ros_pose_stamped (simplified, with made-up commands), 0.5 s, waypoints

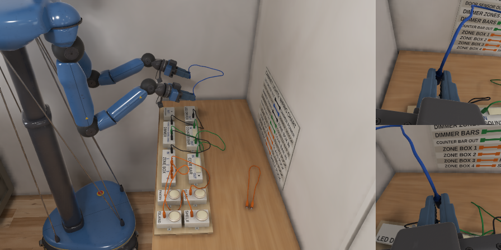R 578 -231 260, 91 -14 -40, -14 -99 3, 10. L 654 -20 263, 81 -47 -34, -51 -86 -3, 10. Base. Camera 3 -1397 1059, 34 72 -60, 90 -43 1
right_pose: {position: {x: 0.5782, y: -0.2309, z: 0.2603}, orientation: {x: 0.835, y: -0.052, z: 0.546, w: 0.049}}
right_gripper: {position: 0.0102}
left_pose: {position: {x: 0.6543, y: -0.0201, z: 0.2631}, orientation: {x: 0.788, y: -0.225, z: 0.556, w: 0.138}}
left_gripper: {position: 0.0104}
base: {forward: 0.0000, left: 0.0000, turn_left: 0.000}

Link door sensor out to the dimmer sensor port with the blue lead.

right_pose: {position: {x: 0.5827, y: -0.2317, z: 0.2576}, orientation: {x: 0.836, y: -0.052, z: 0.544, w: 0.049}}
right_gripper: {position: 0.0003}
left_pose: {position: {x: 0.6589, y: -0.0210, z: 0.2603}, orientation: {x: 0.790, y: -0.225, z: 0.554, w: 0.138}}
left_gripper: {position: 0.0005}
base: {forward: 0.0002, left: -0.0003, turn_left: 0.001}
